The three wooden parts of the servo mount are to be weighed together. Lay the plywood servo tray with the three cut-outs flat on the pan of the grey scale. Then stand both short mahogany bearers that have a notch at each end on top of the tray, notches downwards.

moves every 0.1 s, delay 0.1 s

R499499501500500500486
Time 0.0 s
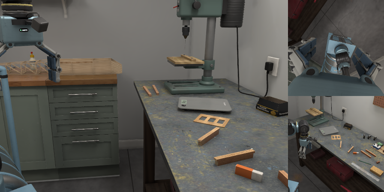C516 R430537397500600500423500436120

R506500505
R516503511500499500500
R528506517500498500500
R538509523500497500500
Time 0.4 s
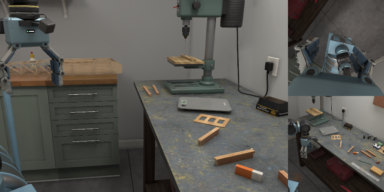C516 R434538400500600500423500436106

R546510527500496500500
R549511528500496499500
R549511528501497499500
R548511529501497499500
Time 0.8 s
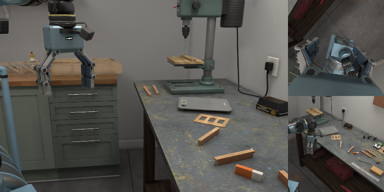C516 R453542410500600499427500432106

R549511529501496500500
R549511528500496500500
R549511528500496499500
R549511528501497499500
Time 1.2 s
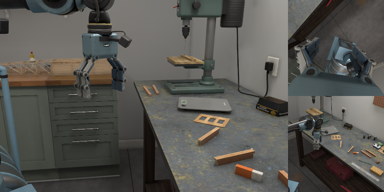C516 R474547421499600499430499428106

R549511528501497499500
R549512528501497499500
R548511528501496499500
R549511528500496500500
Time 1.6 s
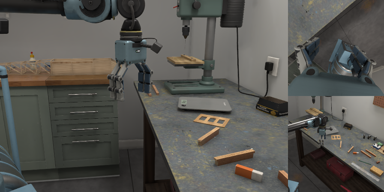C516 R494552433500600500434500425106

R549511528500496500500
R549512528500497499500
R549511527501497499500
R549511528501496499500
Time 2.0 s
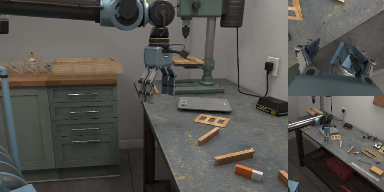C516 R515557444500600500438500422106

R549511527500496500500
R548511527500497500500
R548512527500497499500
R547513527501496499500
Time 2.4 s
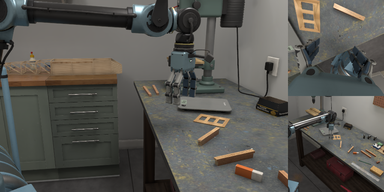C516 R536562455499600500442499419106

R547514528501496499500
R547517527500497499500
R543520525500497499500
R538524521500496499500
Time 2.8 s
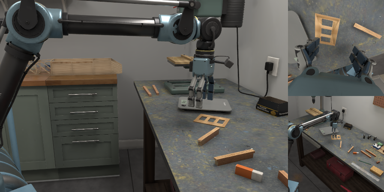C516 R556569466500600500446500416106

R526523515
R513521508500498500500
R504514503
hold
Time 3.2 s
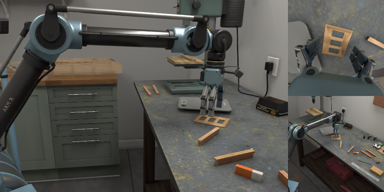C516 R565578471499600500450499414106

hold
hold
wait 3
R498498501
hold
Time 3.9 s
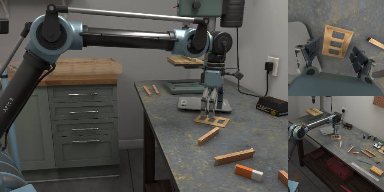C516 R565579471500600500450500414106

hold
hold
R500501501
R501508501
R502515500
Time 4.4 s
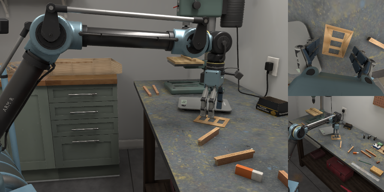C516 R565579471500600500450500414106

R502517500
R501513500
R499507501
hold
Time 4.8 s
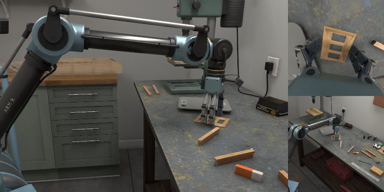C516 R566585471500600500450500414106

R499499501
R500499501500500500460
R500499501500500500460
R499499501500500500460
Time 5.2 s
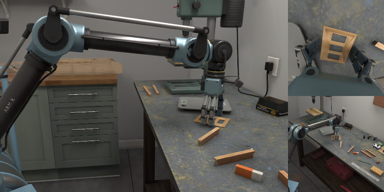C516 R566586471500600500450500414105

R499500500500500500460
R499501500500500500490
R499501500500500500490
R499501500500500500490
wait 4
R500490501
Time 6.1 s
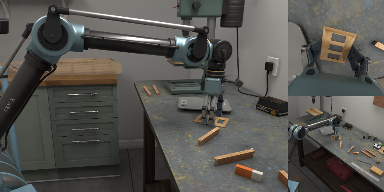C516 R566586471500600500450500414093

R500478505
R501469517500498500500
R503468531500495500500
R505477544500492499500
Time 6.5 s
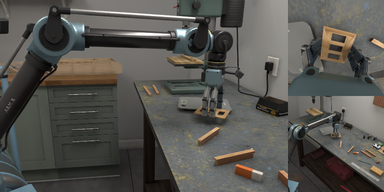C516 R567577475500600500451500413093

R506488552500489499500
R507496556500488500500
R507500555500488500500
R506506550501488500500
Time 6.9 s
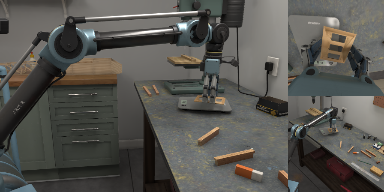C516 R570572496500600500465499406093

R504510543501489500500
R503513529501491500500
R501514515500493499500
R501510505
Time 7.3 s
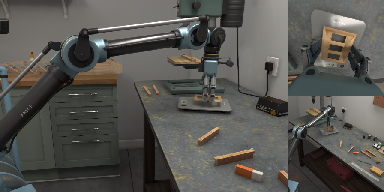C516 R572576511500600500480500402093

R499502502500499500500
hold
R499499500
hold
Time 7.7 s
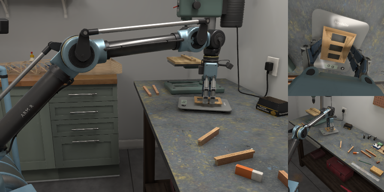C516 R572578512500600500482500402093

R500504500
R501508500
R501508501
R500505501500500500514
R499503501
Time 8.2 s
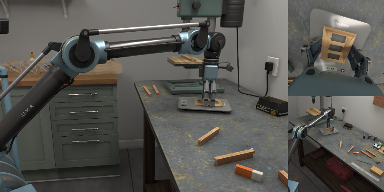C516 R572581511500600500481500402093

hold
hold
hold
hold
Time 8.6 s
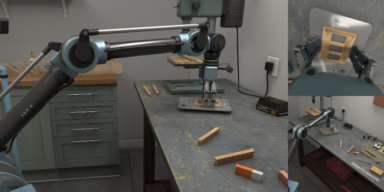C516 R572582511500600500482500402107

R499488500
R499477498500499500500
R496467488500496500500
R494466476500492500460
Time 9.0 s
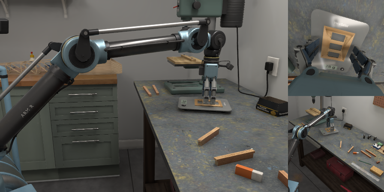C516 R572577511500600500482500402107

R490472462500488500460
R489484453500484500460
R487493449500483500460
R488497448500483500468
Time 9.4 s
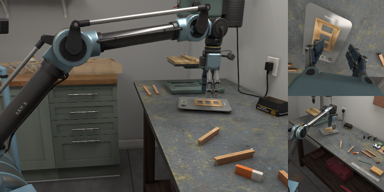C516 R569567497500600500499500400069

R487498448500482500500
R487499448499482500500
R487499448499482500500
R488499448499483500500
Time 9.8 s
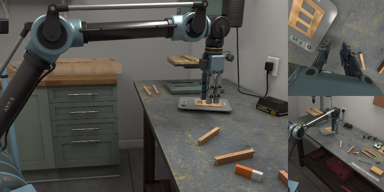C516 R563566474500600501524501403038

R488498448499483500500
R487499449499483500500
R487500448500482500500
R488503449500482500500
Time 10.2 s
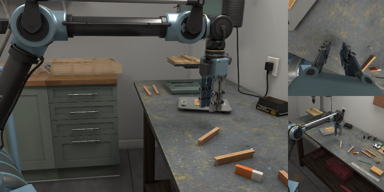C516 R558566452500600500548500412037

R489509455499482500500
R491516465499483500500
R494518479499486500500
R498517492499490500500
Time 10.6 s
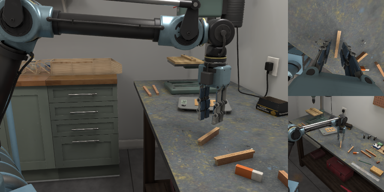C516 R554570433500600501569501427037

R499510499499495500500
R500503501
hold
hold
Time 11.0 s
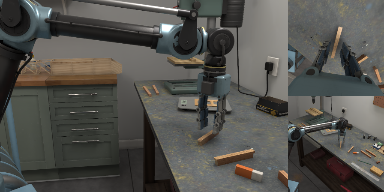C516 R553575431500600500575500434037

R499507501
R499516502
R500518502
R500513501
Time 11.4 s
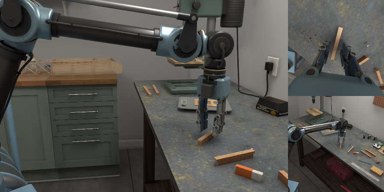C516 R553579431500600500575500434037

R499506501
R499501501
hold
R500499501500500500462
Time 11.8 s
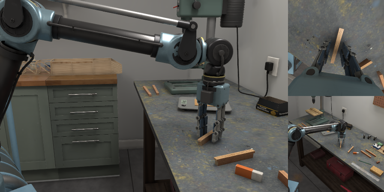C516 R553582431500600500575500434037

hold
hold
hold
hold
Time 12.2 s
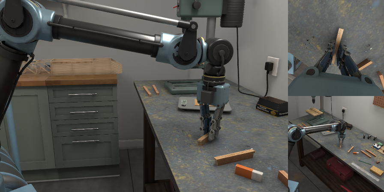C516 R553582431500600500575500434012

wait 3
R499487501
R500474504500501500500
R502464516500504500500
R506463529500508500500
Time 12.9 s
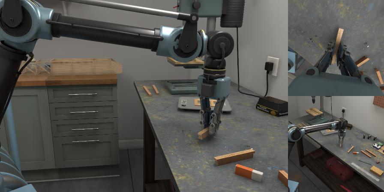C516 R553576432500600500574500433012

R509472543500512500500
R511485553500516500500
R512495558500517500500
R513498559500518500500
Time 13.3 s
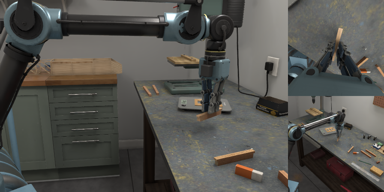C516 R558566450499600500560500420013

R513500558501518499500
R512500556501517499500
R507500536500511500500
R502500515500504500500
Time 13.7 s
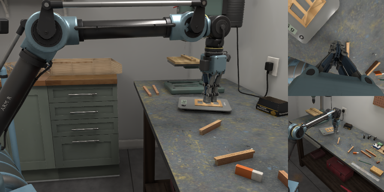C516 R563566473500600500539500408000

hold
R499499500500500500538
R498500493500498500500
R496501483500494500500
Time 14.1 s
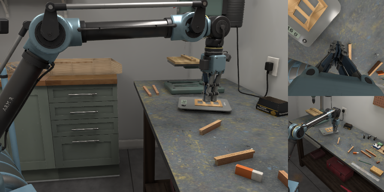C516 R563566474500600499538500408007

R494502468500489500500
R492504457500485500500
R491508453500483500500
R491512458500483500500
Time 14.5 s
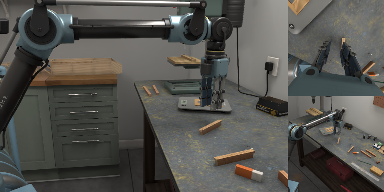C516 R561568460500600500553500415038

R494515471500485500500
R497516485500489500500
R499511495499494500500
R499505500499497500500
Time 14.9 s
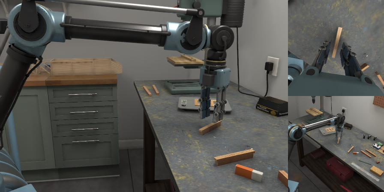C516 R559575449500600501569500427038

hold
R500499501
hold
hold
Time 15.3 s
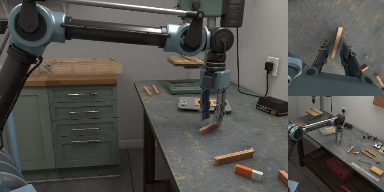C516 R559575449500600500570500428038

R499507501
R500516501
R500518501
R500513501
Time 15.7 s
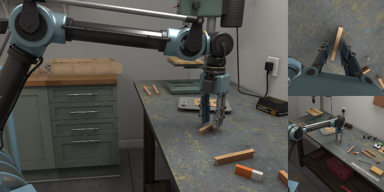C516 R559580449500600500570500428038

R499506501
R499502501
R499499501
R500499501500500500462
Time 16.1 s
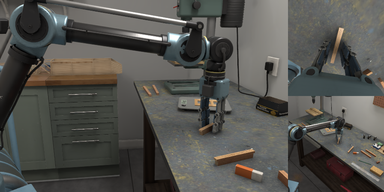C516 R559583449500600500570500428038

hold
R499499501
hold
hold
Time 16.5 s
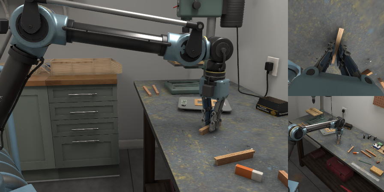C516 R559582449500600500570500428012

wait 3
R500488501
R500476503500501500500
R501466513500504500500
R504463525500508500500
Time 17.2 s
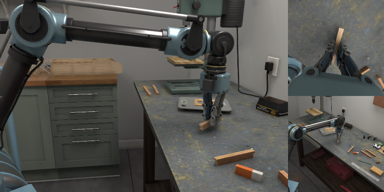C516 R559576449500600500569500427012

R507471539500513499500
R509483548500517499500
R510493554500518500500
R511497555500519500500
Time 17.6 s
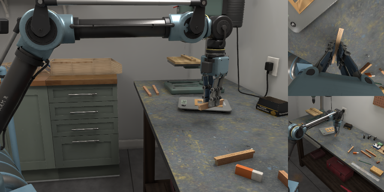C516 R563566466500600500553500415012

R510500555501519500500
R510500555501519500500
R510500555501518500500
R510500555500518499500
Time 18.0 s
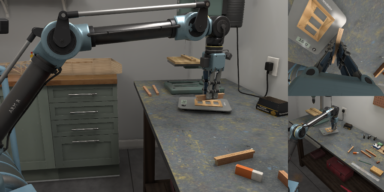C516 R567566488499600500528500404012

R510501554500519499500
R510503553500519500500
R509509548501518500500
R507515540501518499500
